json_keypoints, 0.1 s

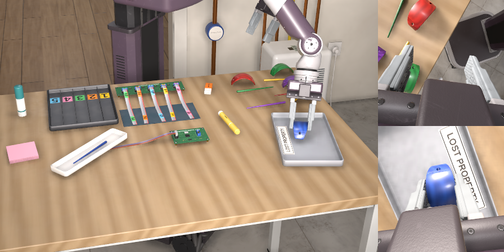R 624 -362 43, 13 -45 -88, -96 -29 0, 39. L 343 -9 136, -23 -44 -87, -88 47 0, 78. Camera 1037 -1776 879, -41 76 -50, 88 48 1
{"right": {"points": [607.9, -307.4, 148.3, 652.4, -353.2, 42.4, 595.6, -370.5, 42.7]}, "left": {"points": [371.2, 43.7, 239.7, 299.7, 14.3, 135.6, 386.3, -32.3, 135.7]}}

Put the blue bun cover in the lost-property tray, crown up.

{"right": {"points": [608.6, -308.8, 136.3, 647.6, -355.3, 29.9, 600.4, -369.7, 30.3]}, "left": {"points": [371.1, 43.8, 239.7, 299.6, 14.4, 135.6, 386.2, -32.2, 135.7]}}
